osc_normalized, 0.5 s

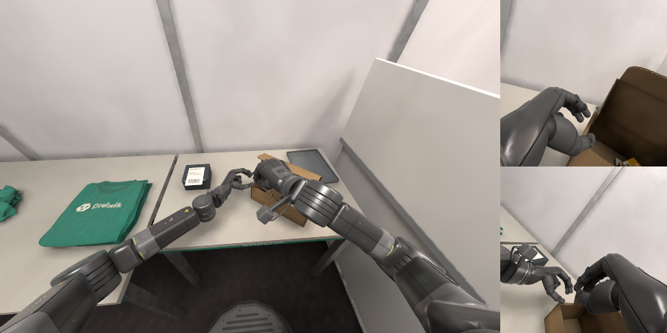R 428 -65 257, 46 20 -86, 80 33 50, 0, tips 16 44 122, 24 52 125, 6 51 125, -10 42 60, -22 40 55. L 553 -44 133, 25 -90 -36, -95 -15 -29, 26, tips 15 -27 125, 24 -67 125, 6 -68 125, -10 -40 66, -22 -39 60. Base. Camera 80 -6 644, 73 -6 -68, -8 -100 0

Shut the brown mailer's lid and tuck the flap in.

[-0.005, -0.002, 0.002, 0.000, 0.000, 0.000, 1.00, 0.000, 0.000, 0.000, 0.000, 0.000, 0.000, 0.000, 0.000, 0.000, 0.000, 0.000, 0.000, 0.000, 0.000, 0.000, 0.095, -0.154, -0.004, -0.267, 0.183, 0.259, 0.45, 0.000, 0.000, 0.000, 0.000, 0.000, 0.000, 0.000, 0.000, 0.000, 0.000, 0.000, 0.000, 0.000, 0.000, 0.000, 0.000, 0.000, 0.000]
